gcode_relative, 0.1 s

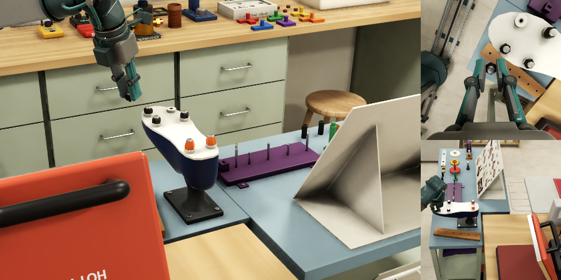R 609 -499 204, 26 15 -95, 49 -87 0, 16. Base. Camera 215 -1620 667, 41 80 -44, 89 -46 1

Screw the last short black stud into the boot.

G91 G1 X18.9 Y-2.0 Z-0.7 A0.0 B-0.1 C9.1 S0.0
